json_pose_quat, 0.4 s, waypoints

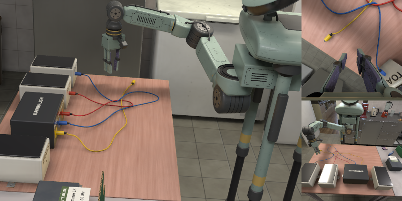R 683 -302 80, 0 0 -100, 76 65 0, 28. Base. Camera 554 1447 857, -2 -88 -47, -100 -2 8
{"arm": {"position": [0.683, -0.302, 0.080], "rotation": [0.002, 0.421, 0.907, -0.002], "gripper": 0.028}, "base": [0.000, 0.000, 0.000]}

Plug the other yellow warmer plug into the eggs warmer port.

{"arm": {"position": [0.619, -0.311, 0.077], "rotation": [-0.001, 0.657, 0.754, -0.002]}}
